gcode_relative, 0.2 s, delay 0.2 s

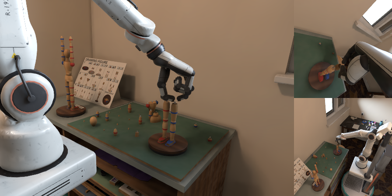R 508 -177 203, 0 -8 -100, 74 -67 5, 0, tips 24 51 154, 26 80 157, 9 64 91, -14 60 81, -31 58 73. Base. Camera -158 -517 435, 78 56 -29, 59 -81 4

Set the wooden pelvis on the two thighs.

G91 G1 X26.5 Y29.4 Z-6.3 A0.1 B0.1 C2.1 S2.0
M100 (middle) 0.0 0.0 5.0
M100 (ring) 0.0 0.9 4.0
M100 (little) 0.3 0.8 3.7
